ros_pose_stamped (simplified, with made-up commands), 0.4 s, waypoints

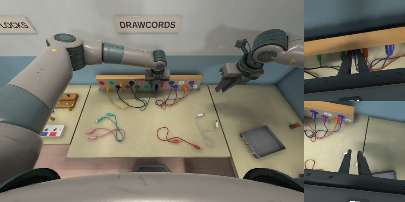R 502 -334 207, 20 0 -98, 0 -100 0, 20. L 633 -31 59, 20 0 -98, 0 -100 0, 17. Base. Head 0 56. Camera 127 -3 666, 56 0 -83, 0 -100 0
right_pose: {position: {x: 0.5023, y: -0.3335, z: 0.2067}, orientation: {x: -0.995, y: 0.000, z: -0.102, w: 0.001}}
right_gripper: {position: 0.0202}
left_pose: {position: {x: 0.6329, y: -0.0312, z: 0.0589}, orientation: {x: 0.995, y: 0.001, z: 0.101, w: 0.000}}
left_gripper: {position: 0.0172}
base: {forward: 0.0000, left: 0.0000, turn_left: 0.000}
head: {pan: -0.001, tilt: 0.978}

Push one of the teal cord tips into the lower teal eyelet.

right_pose: {position: {x: 0.5033, y: -0.3335, z: 0.2061}, orientation: {x: -0.995, y: 0.002, z: -0.104, w: 0.000}}
left_pose: {position: {x: 0.5739, y: 0.0026, z: 0.1066}, orientation: {x: 0.986, y: 0.135, z: 0.101, w: -0.014}}
